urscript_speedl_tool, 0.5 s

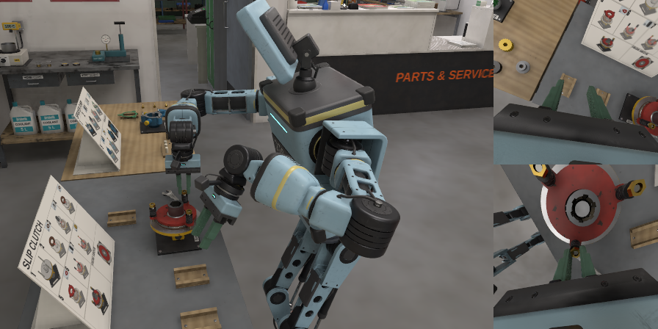R -193 709 1241, 0 100 0, -99 0 -11, 16. L -95 601 829, -46 86 -22, -44 0 90, 45. Base. Camera 855, 1 44 90, 100 -2 0

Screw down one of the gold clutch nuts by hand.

speedl(in_tool([0.001, 0.001, 0.001, -0.01, -0.02, 2.08]), a=5) # right
rq_move(224) # right
speedl(in_tool([0.000, 0.000, 0.000, 0.00, 0.00, 0.00]), a=5) # left
rq_move(151) # left
set_base([0.000, 0.000, 0.000])
